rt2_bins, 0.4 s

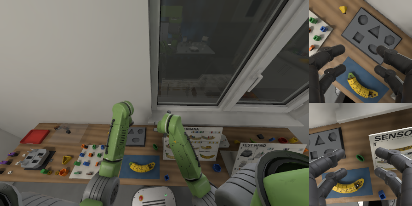R 438 -92 337, 43 2 -90, -25 -96 -14, 46, tips 18 -31 146, 18 31 147, -18 31 146, -18 -31 146. L 493 165 323, 26 23 -94, 50 -86 -7, 48, tips 19 32 147, 18 -32 146, -18 -32 147, -18 32 146. Base. Camera 113 -6 926, 68 -7 -73, -10 -100 0

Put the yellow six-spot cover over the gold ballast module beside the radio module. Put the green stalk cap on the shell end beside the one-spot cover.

0 128 128 128 128 128 128 162 128 128 128 128 128 128 128 128 128 128 128 128 128 128 128 128 128 128 159 128 128 128 128 128 128 128 128 128 128 128 128 110 56 127
